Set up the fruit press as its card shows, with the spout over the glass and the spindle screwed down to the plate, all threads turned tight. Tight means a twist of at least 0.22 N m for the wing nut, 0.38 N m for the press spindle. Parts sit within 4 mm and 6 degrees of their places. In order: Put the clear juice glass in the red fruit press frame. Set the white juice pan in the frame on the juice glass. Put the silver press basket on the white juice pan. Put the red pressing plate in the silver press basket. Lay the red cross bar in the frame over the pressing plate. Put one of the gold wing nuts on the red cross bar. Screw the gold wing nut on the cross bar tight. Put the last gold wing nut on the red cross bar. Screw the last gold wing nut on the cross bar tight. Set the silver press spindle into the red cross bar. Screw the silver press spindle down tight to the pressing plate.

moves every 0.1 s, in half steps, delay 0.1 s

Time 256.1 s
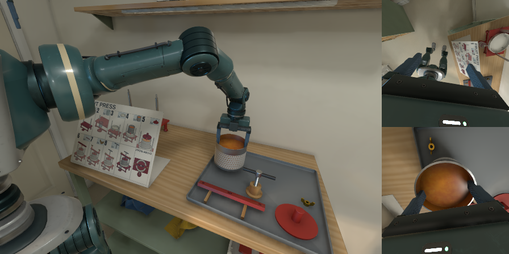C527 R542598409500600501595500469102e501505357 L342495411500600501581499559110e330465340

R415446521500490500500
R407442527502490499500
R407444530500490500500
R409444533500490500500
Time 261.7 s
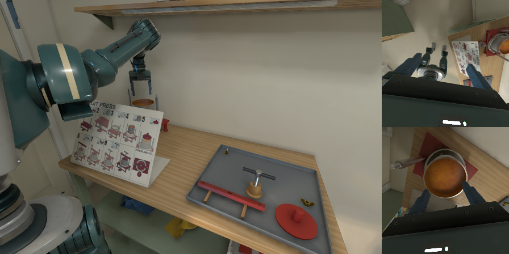C527 R430569493500600498596501527080e459498426 L341495411501600501581499559110e330465340

R499460498
R500480500500500500500
hold
hold
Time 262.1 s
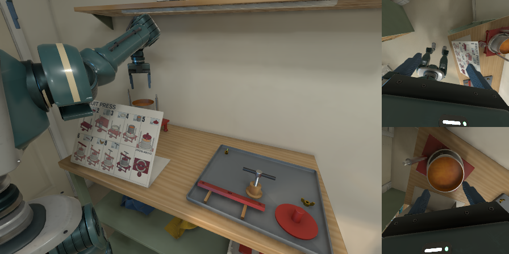C527 R429563493500600498596500527080e459496425 L341495411501600501581499559110e330465340

hold
B497498500
B490494500
B480488500
B470482500
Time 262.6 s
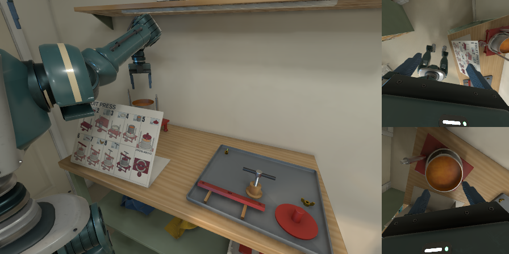C527 R433563491500600498596500527080e463496424 L344496409501600501581499559110e334465339

B461476499
B454471499
B449468499
B445466500
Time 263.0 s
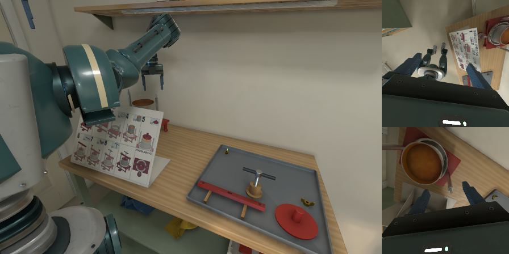C527 R454563483500600498596500527080e484496415 L366495401501600501581499559110e355465331

B443465500
B444465500
B446466499
B451469499
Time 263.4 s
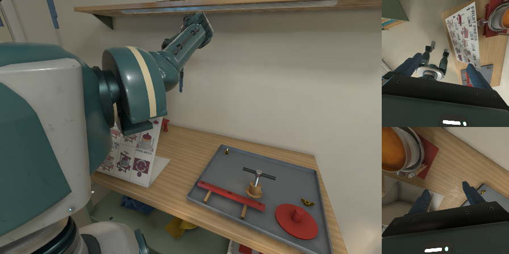C527 R481563472500600498596501527080e510496405 L392495390500600501581499559110e381465320

B458474499
B466479500
B475485500
B485491500
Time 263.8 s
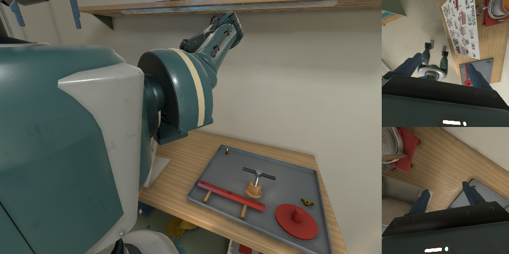C527 R498563465500600498596501527080e527496398 L409495383500600501581499559110e398465313

hold
hold
hold
hold
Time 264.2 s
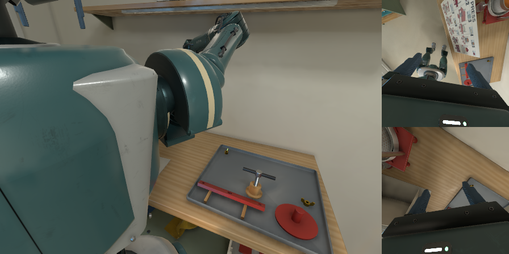C527 R499563465500600498596500527080e528496397 L410495383501600501581499559110e399465313

hold
hold
hold
R515508480500500500497
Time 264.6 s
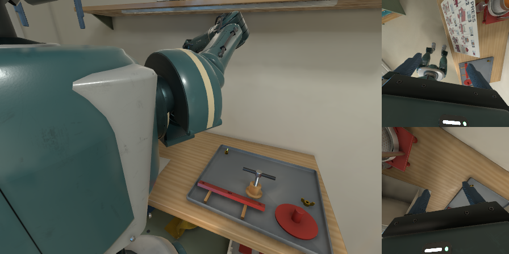C527 R499563465500600498596500527080e528496397 L410495383501600501581499559110e399465313

R531516457500498500500
R548524435500496500494
R554528424500496500489e602546444
R548526428e602580447
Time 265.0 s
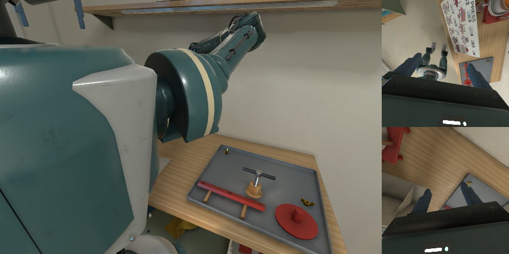C527 R509567452500600499596500528066e544500388 L410495383501600501581499559110e399465313

R536522443500498500500e574570456
R530520452500496500500e543524461
R530518452e525476459
R541520443499498498494e515438448
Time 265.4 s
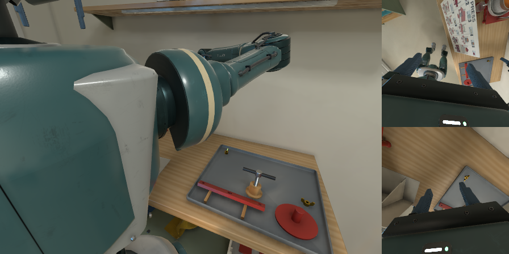C527 R516572441500600499595500530066e556507379 L410495383501600501581499559110e399465313

R555526425499498498500e513426435
R565532411500496500494
R568534405498496501500
R568536402497496499494
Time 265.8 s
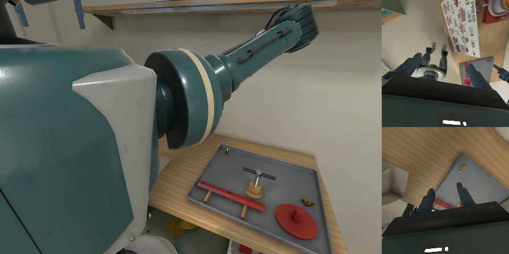C527 R529578424500600500595500532054e559492363 L410495383501600501581499559110e399465313

R567538400499496498500
R567538400500496500496
R570536401500496500500
R570536401500494500500e503484427
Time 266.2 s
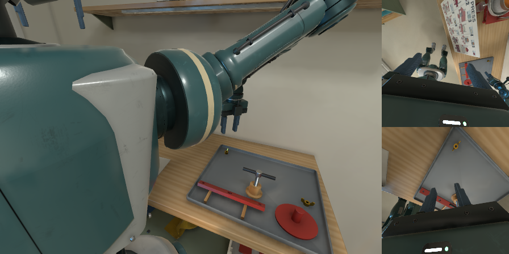C527 R544586403501600501594499535044e560485347 L410495383501600501581499559110e399465313

R568536402e504490432
R568538402499496498500e502494436
R568538402499496498500
R567536400500494500500
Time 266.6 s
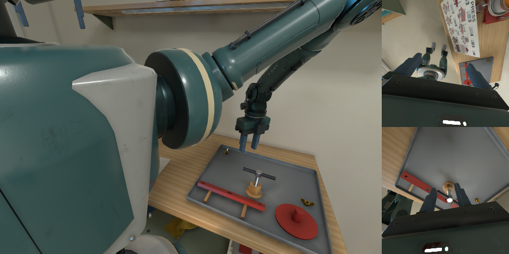C527 R558594382501600501592499538044e560483333 L410495383501600501581499559110e399465313

R567536400e495498455
R566538401497496499500e491490484
R567540403497496499500e494494499
R566540406500494500500e503506493
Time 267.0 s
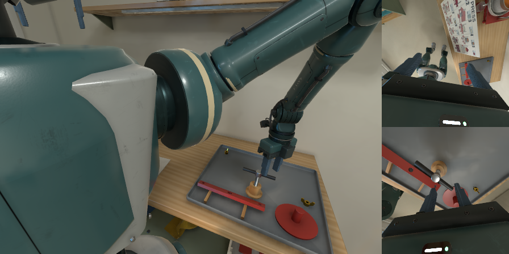C527 R572602362501600501591499541044e559483326 L410495383501600501581499559110e399465313

R565538407e510516483
R559534416499496498500e514522481
R545526438499496498500e510520486
R527516462e507514493
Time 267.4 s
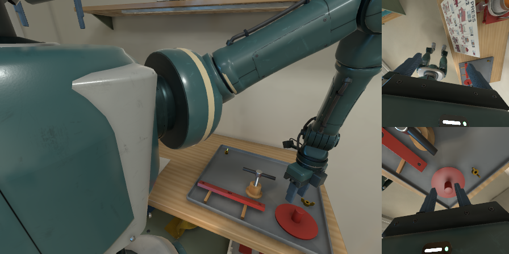C527 R585610344501600501590498544044e561487322 L410495382501600501581499559110e399465313

R510508483e503506498
Re501500502
R500500500
hold
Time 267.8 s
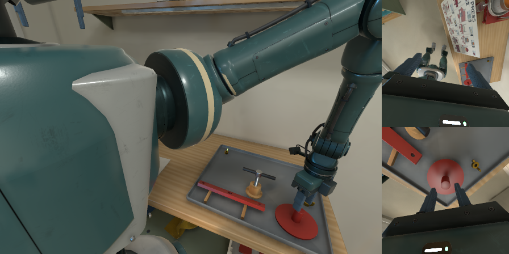C527 R586610342502600501590498544044e562488322 L410495383501600501581499559110e399465313

R500508500
R500526500500498500500e513518523
R501544502e521530534
R501550502e522536529
R502546499e519536521
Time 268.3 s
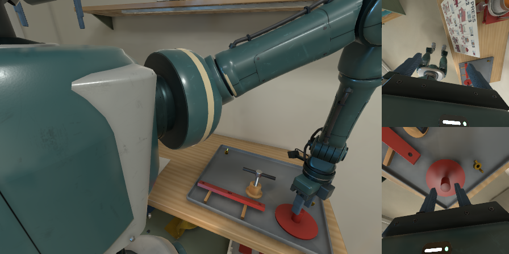C527 R586617342501600501589498545044e566493326 L410495383501600501581499559110e399465313

R499536498
R500526500
hold
hold
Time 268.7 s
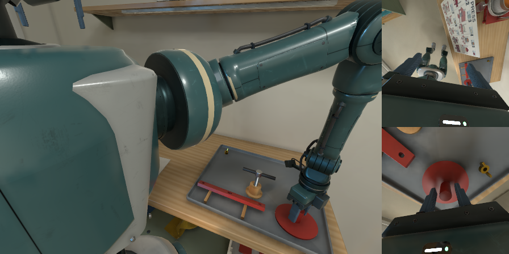C527 R586624342501600501589498545044e568498329 L410495383501600501581499559110e399465313

R500500500500500500460
R500500500500500500460
R500500500500500500461
hold
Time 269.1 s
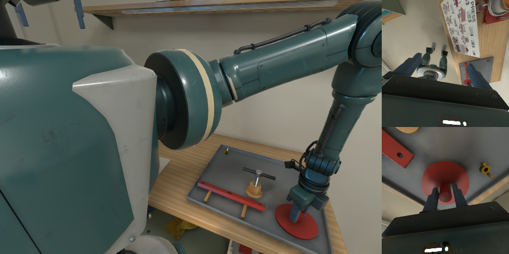C527 R586624342501600501589498545026e568498329 L410495383501600501581499559110e399465313

hold
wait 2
R500486500
R500470500
R502462499
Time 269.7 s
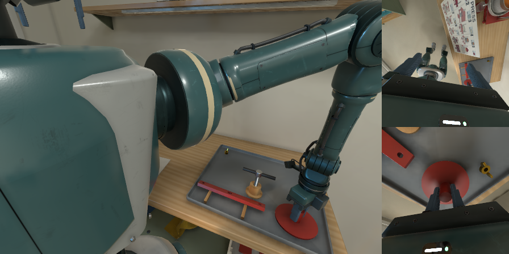C527 R586623342501600501589498545026e567496328 L410495383500600501581499559110e399465313

R499462498
R500474500
hold
hold
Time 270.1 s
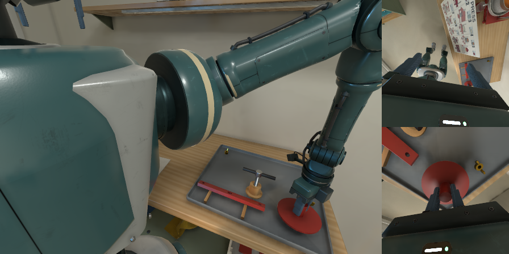C527 R586617342501600501589498545026e565492326 L410495383500600501581499559110e399465313

R500472500
R499444498e475458485
R501424497e463440503
R499420498e456432538
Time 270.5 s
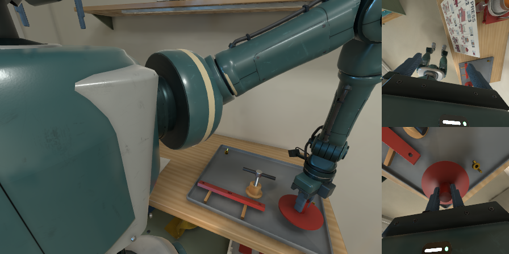C527 R586609342502600501589498545026e560484325 L410495383500600501581499559110e399465313

R500424500e453436559
R501436502e459450560
R501458502e472470544
R498480501
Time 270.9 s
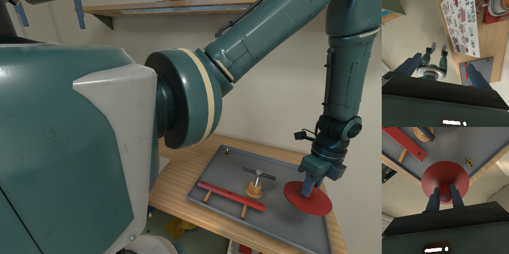C527 R586595342502600501589498545026e552473336 L410495383500600501581499559110e399465313

hold
hold
hold
B503502500
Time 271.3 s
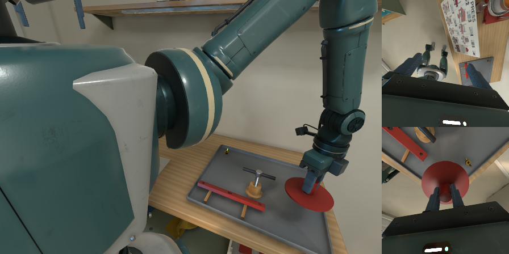C527 R586594343502600501589498545026e551473337 L410495383500600501581499559110e399465313

B510506500
B519512500
B530518500
B539523500
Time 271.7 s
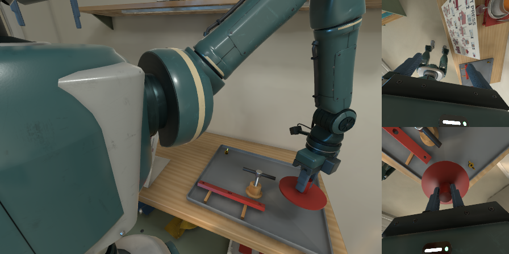C527 R579594346501600501589498545026e543473340 L403495386500600501581499559110e391465316

B546527500
B552531500
B556534500
B557535500
